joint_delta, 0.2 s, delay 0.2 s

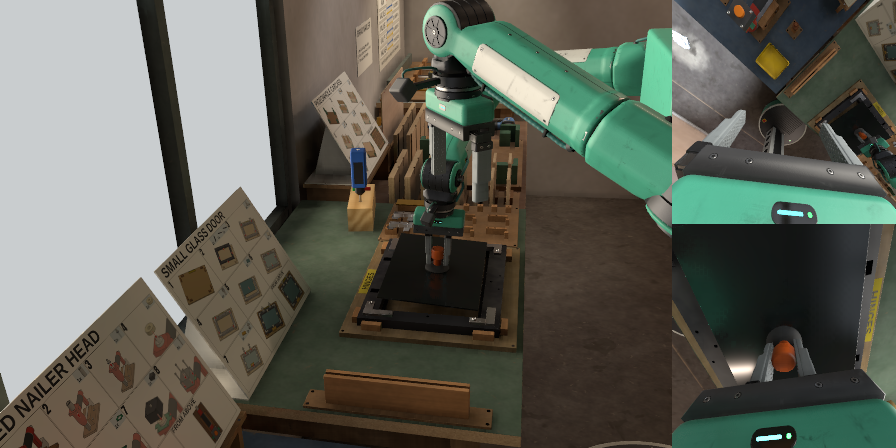R joints 84 27 -112 98 -102 68 -14, 554 -97 72, 4 -3 -100, 100 1 4, 28. L joints 119 74 -92 111 -72 111 -106, 463 421 466, -1 0 -100, 56 -83 0, 110. Torso joints 727. Base. Camera 379 1363 821, 25 -88 -41, -97 -25 -6

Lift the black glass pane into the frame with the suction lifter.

R491489489493490491505472 L499501500502500499500500 T501
